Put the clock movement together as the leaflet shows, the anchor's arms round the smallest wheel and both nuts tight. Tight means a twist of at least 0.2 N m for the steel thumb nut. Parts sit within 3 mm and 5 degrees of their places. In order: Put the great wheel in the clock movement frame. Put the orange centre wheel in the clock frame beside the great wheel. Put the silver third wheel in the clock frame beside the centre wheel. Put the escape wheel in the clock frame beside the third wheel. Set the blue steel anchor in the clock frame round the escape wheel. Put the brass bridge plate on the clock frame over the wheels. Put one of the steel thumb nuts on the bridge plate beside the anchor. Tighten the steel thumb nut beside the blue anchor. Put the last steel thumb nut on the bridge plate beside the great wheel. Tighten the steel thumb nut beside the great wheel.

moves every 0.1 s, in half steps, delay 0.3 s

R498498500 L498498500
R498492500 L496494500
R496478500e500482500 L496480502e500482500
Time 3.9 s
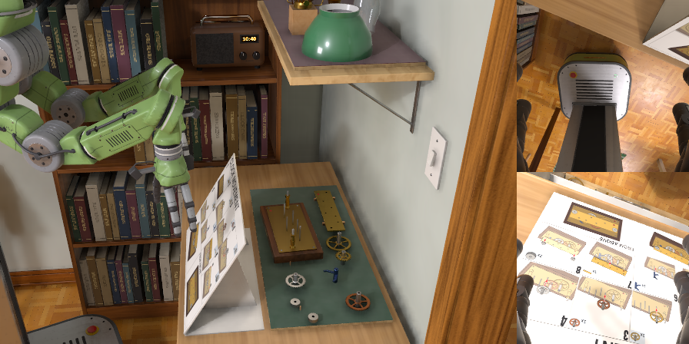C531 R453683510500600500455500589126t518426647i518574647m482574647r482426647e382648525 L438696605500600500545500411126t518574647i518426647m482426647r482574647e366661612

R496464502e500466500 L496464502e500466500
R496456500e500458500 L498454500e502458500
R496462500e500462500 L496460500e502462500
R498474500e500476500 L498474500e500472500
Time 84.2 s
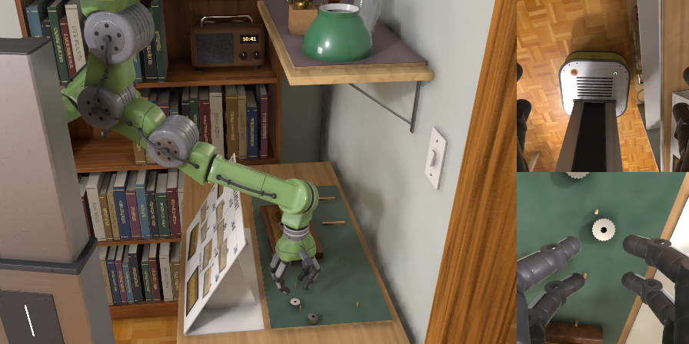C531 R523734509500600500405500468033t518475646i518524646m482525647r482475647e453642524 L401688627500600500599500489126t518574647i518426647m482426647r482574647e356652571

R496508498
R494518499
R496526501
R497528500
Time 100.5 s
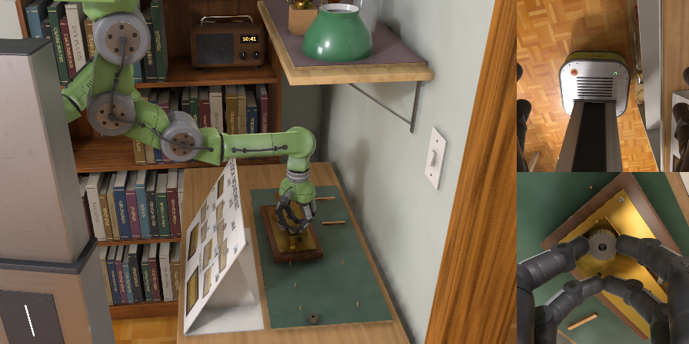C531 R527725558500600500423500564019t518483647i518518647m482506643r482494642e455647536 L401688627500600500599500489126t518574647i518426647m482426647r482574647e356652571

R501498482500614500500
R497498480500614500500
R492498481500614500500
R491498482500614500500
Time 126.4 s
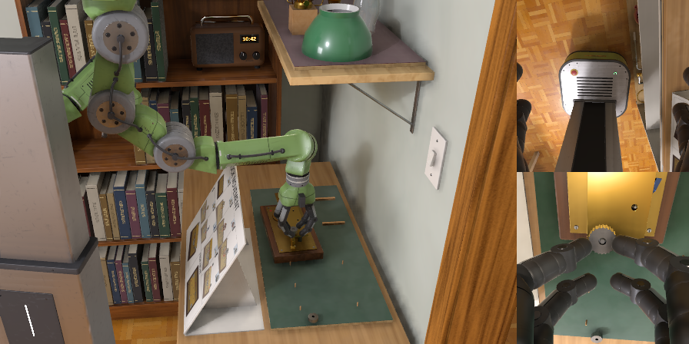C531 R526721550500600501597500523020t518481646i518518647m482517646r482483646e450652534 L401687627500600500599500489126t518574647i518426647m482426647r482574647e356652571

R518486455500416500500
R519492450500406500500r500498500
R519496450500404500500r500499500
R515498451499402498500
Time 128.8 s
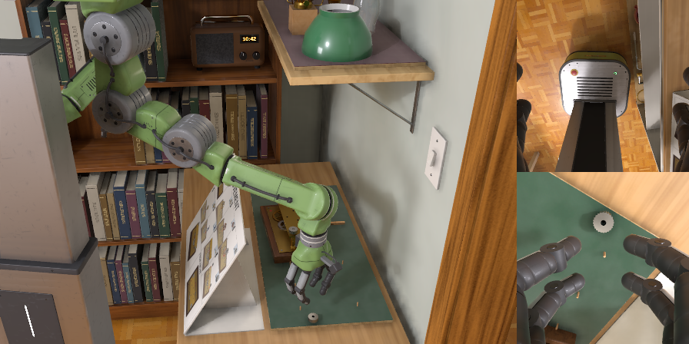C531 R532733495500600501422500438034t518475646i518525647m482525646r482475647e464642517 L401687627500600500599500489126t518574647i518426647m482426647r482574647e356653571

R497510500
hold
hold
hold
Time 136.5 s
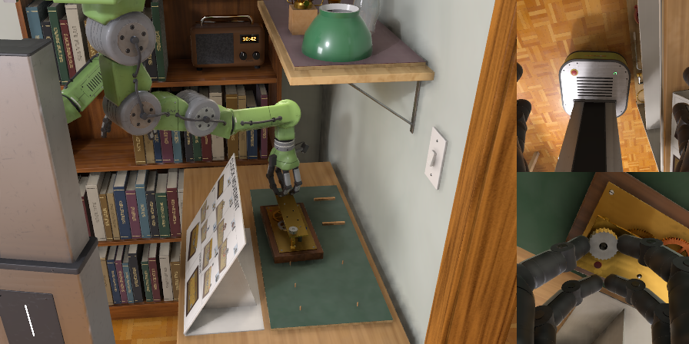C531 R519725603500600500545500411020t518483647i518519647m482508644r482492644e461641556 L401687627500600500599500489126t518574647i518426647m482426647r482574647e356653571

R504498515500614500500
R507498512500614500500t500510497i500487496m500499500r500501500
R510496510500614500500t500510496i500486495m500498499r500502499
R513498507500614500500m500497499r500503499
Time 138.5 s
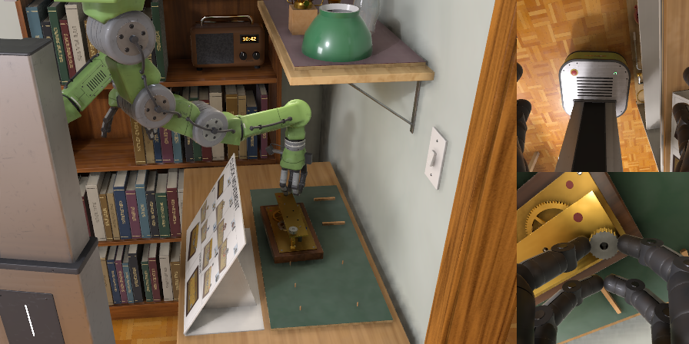C531 R526725602500600500556500583020t518484647i518519647m482508643r482492643e465649556 L401687627500600500599500489126t518574647i518426647m482426647r482574647e356653571

Rt500499500i500501500m500499500r500501500
R498496497500502500500t500499500m500501500r500499500
Rt500499500i500502500m500502500r500498500
Rt500498500i500502500m500503500r500497500
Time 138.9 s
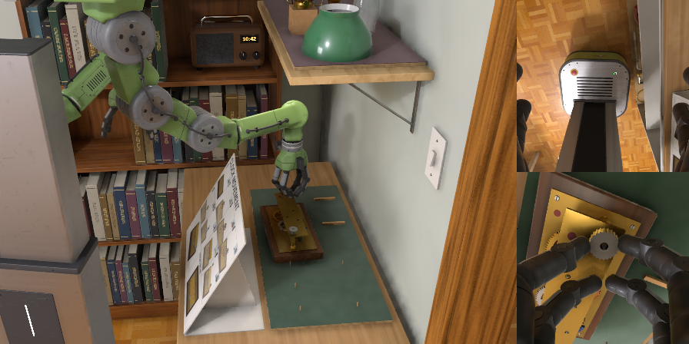C531 R525725601500600500587500550021t518483647i518520647m482509643r482492643e463651555 L401687627500600500599500489126t518574647i518426647m482426647r482574647e356653571

Rt500495500i500505500m500508501r500492501
R497498500i500503499m500510502r500490502
Ri500501500m500509503r500490503
Ri500499499m500507502r500493502
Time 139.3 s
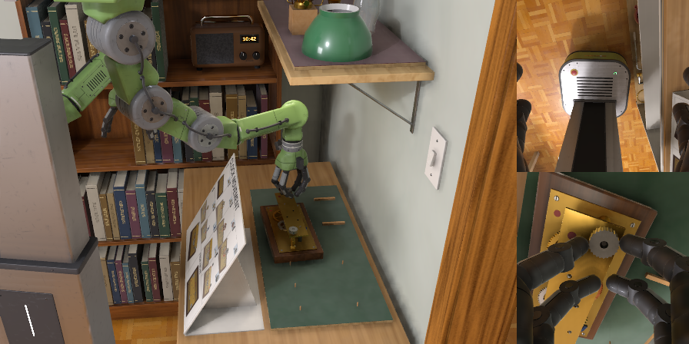C531 R525725601500600500587500550027t518480647i518523647m482512643r482489643e463651555 L401687627500600500599500489126t518574647i518426647m482426647r482574647e356653571

R499498498500496500500
R503498500500472500500r500497501
R505498504500444500500
R506498508500416500500
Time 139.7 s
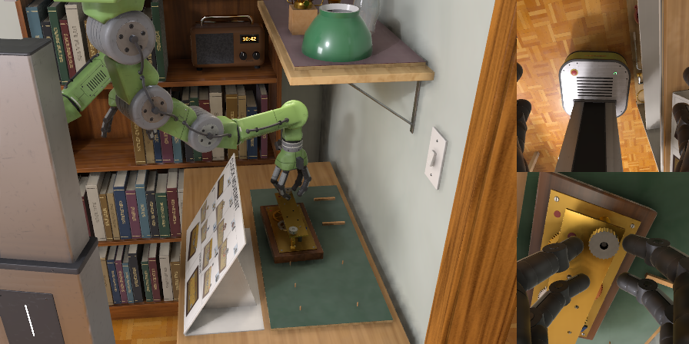C531 R525725601500600500586500551031t518477647i518524647m482521646r482479646e463651555 L401687627500600500599500489126t518574647i518426647m482426647r482574647e356653571

R507498512500396500500m500501500
R507496515502388499500
R502496516502386499500
R497498515500386500500e511482514
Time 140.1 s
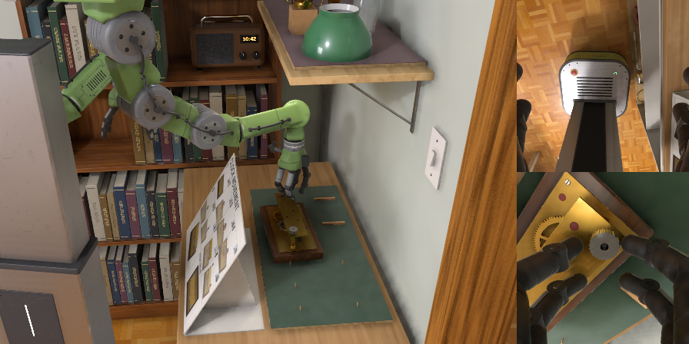C531 R527725603500600500545500589030t518477647i518523646m482522646r482477647e466649557 L401687627500600500599500489126t518574647i518426647m482426647r482574647e356653571

R494498515500386500500e509482515
R490498513500386500500e504486512
R487498513500386500500e500488510
R486496511502386499500e498490507
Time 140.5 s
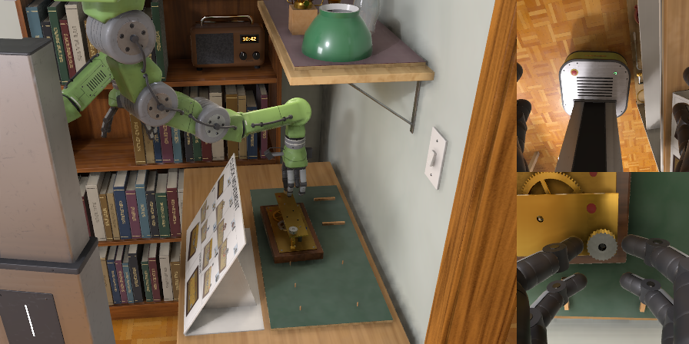C531 R527725607500600500464500593031t518477647i518523646m482523646r482477647e467645559 L401687627500600500599500489126t518574647i518426647m482426647r482574647e356652571

R483496508502386499500
R481498502500386500500
R482498499500388500500
R479498496500386500500
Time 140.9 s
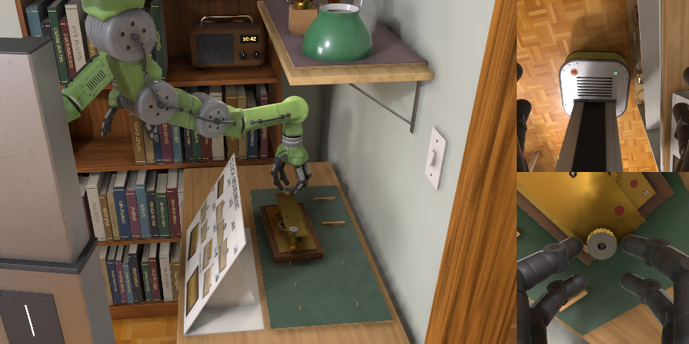C531 R524725609500600500406500535031t518477647i518523646m482523646r482477647e466644560 L401688627500600500599500489126t518574647i518426647m482426647r482574647e356652571

R479498493500386500500
R483498491500386500500
R486498485502386499500e491492492
R489498483502386499500
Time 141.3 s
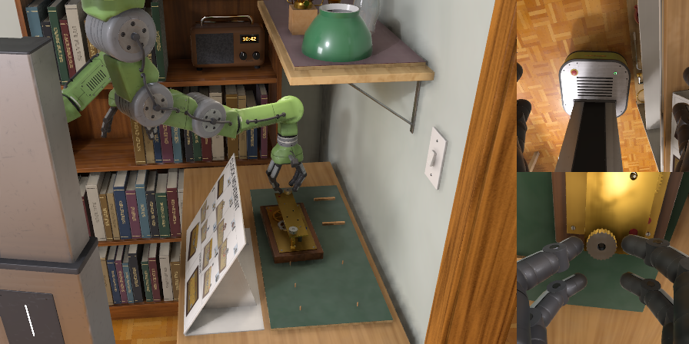C531 R520725609500600500411500454031t518477647i518523646m482523646r482477647e464643559 L401687627500600500599500489126t518574647i518426647m482426647r482574647e356652571

R491498482500386500500
R494498482500386500500
R498498481500388500500
R502498480499388498500
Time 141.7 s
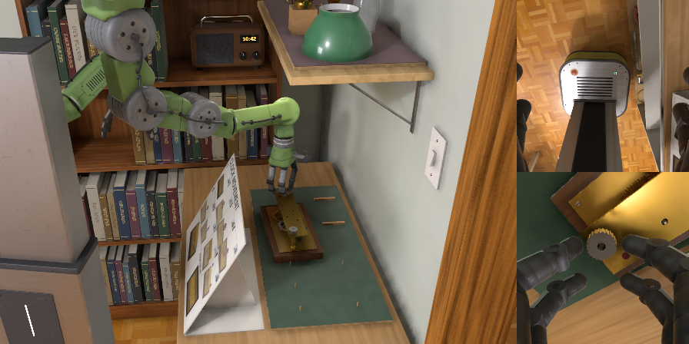C531 R518725606500600500476500403031t518477647i518523646m482523646r482477647e462642557 L401687627500600500599500489126t518574647i518426647m482426647r482574647e356652571

R505498481499386498500
R508498484500386500500
R510498487500390500500e514480502
R510498490500404500500
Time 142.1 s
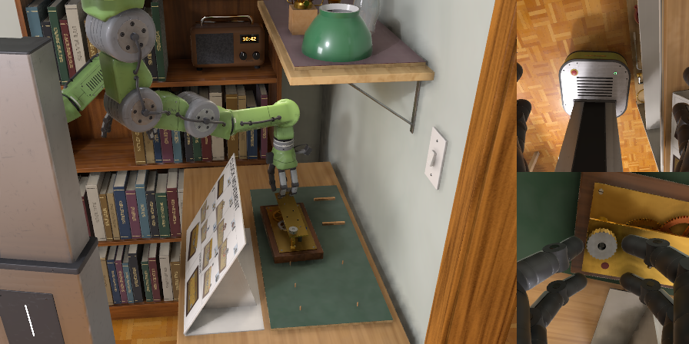C531 R519725602500600500556500417031t518477647i518523646m482523646r482477647e461641555 L401687627500600500599500489126t518574647i518426647m482426647r482574647e356652571

R508498494500426500500
R505498496500458500500
hold
R499498498500498500500
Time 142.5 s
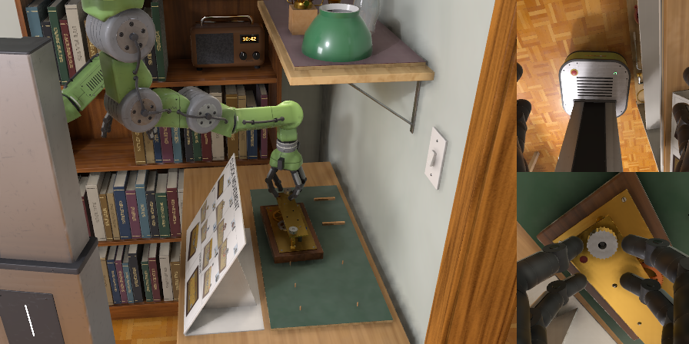C531 R521725601500600500596500472031t518477647i518523646m482523646r482477647e463638555 L401687627500600500599500489126t518574647i518426647m482426647r482574647e356652571

hold
Rt501503500i500498501m500498501r500503500
Rt501506500i500496501m500496501r500506500
Ri500495500m500496500
Rt500506500i500494500m500494500r500506500
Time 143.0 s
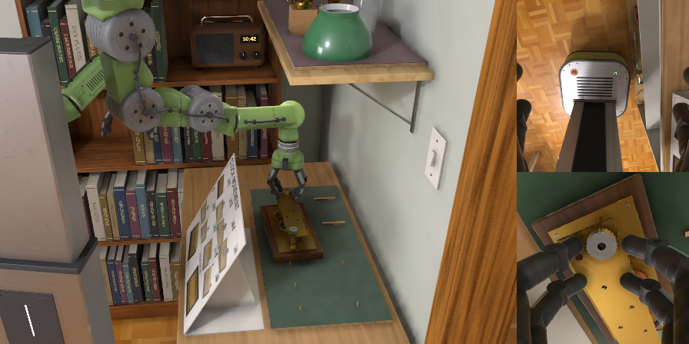C531 R522725601500600500598500478030t518477647i518523646m482523646r482477647e464637556 L401687627500600500599500489126t518574647i518426647m482426647r482574647e356652571

Rt500500499i500494500m500494500r500505500
Rt500510496i500487495m500487495r500512495
Rt500519492i500475488m500477489r500523489
Rt500523490i500470485m500475486r500526486
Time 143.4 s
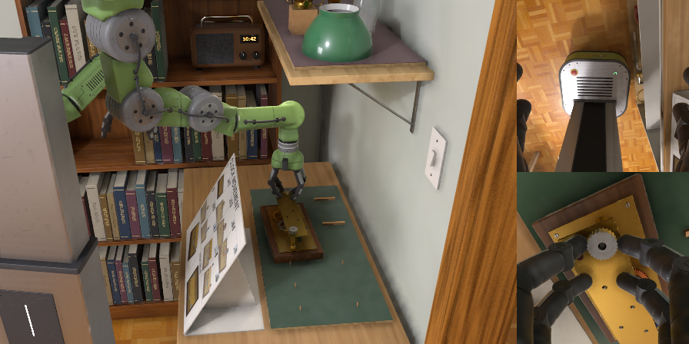C531 R522725601500600500598500478022t519482647i518519647m482518647r482483647e464637556 L401687627500600500599500489126t518574647i518426647m482426647r482574647e356652571

R496496498502504499500t500521491i500473487m500484492r500517491
R494496499502528499500r500515492
R488496501500556500500t499519492i500474488m500487494r500513493
R486496505500584500500t500518492i500476489m500488494r500512494
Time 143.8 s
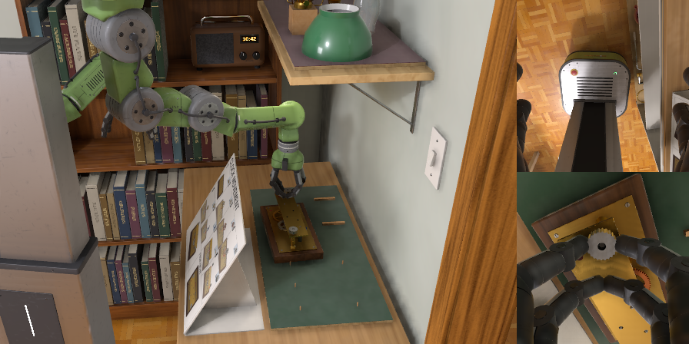C531 R522725601500600500598500478018t519483646i518517646m482506642r482495642e463638555 L401687627500600500599500489126t518574647i518426647m482426647r482574647e356652571

R486496508500604500500t500517493m500489495r500511495
R486496511500612500500i500477490r500510495
R490496513500614500500i500478490m500490495r500510495
R494496515502614499500t500516494i500478491m500491496
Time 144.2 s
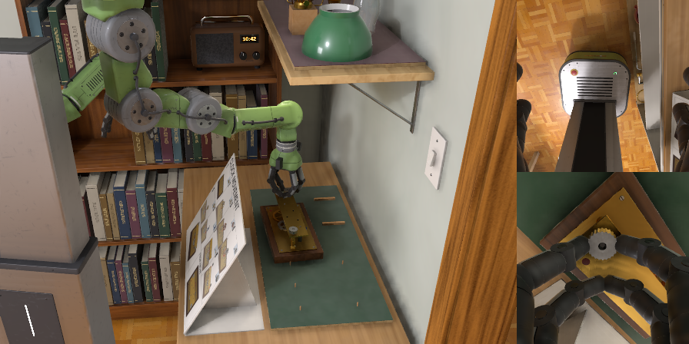C531 R520725602500600500577500436018t518483646i518517646m482506642r482495642e462640555 L401687627500600500599500489126t518574647i518426647m482426647r482574647e356652571

R497496515502614499500i500479491r500509496
R499496516500614500500
R504496515500614500500t500515494i500480491m500492496r500508496
R507496512500614500500i500481492m500493497
